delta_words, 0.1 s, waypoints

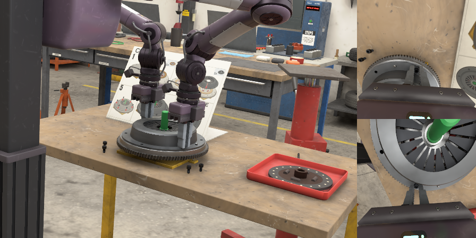R 53 425 1411, 0 100 0, 64 0 77, 12. L -67 425 1622, 0 100 0, 64 0 77, 12. Base. Camera 1296, 2 24 97, 100 -9 0

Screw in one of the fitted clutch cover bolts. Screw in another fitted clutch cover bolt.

R left 1 near 1 cw 27 close 12 L right 2 away 1 cw 27 close 12 B501500500
